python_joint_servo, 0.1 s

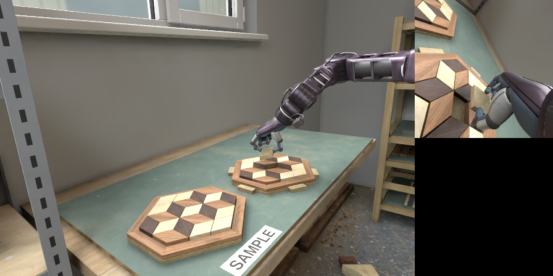R joints 91 47 -106 118 43 -74 77, 510 -151 80, 3 -18 -98, 100 5 2, 20, tips 14 16 91, 14 61 92, 6 37 53, -8 35 48, -18 35 43. Torso joints 592. Base. Camera 378 679 359, 36 -90 -26, -93 -36 -5
arm.servo_j([1.596, 0.822, -1.854, 2.066, 0.747, -1.298, 1.337])
arm.gripper.move(0.020)
arm.move_thumb(0.014, 0.016, 0.091)
arm.move_index(0.014, 0.061, 0.092)
arm.move_middle(0.006, 0.037, 0.053)
arm.move_ring(-0.008, 0.035, 0.048)
arm.move_little(-0.018, 0.035, 0.043)
torso.move(0.592)
base.move(0.000, 0.000, 0.000)

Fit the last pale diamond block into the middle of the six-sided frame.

arm.servo_j([1.579, 0.815, -1.872, 2.125, 0.709, -1.286, 1.301])
arm.gripper.move(0.005)
arm.move_thumb(0.014, 0.023, 0.089)
arm.move_index(0.015, 0.052, 0.089)
arm.move_middle(0.006, 0.038, 0.053)
arm.move_ring(-0.009, 0.036, 0.048)
arm.move_little(-0.018, 0.034, 0.044)
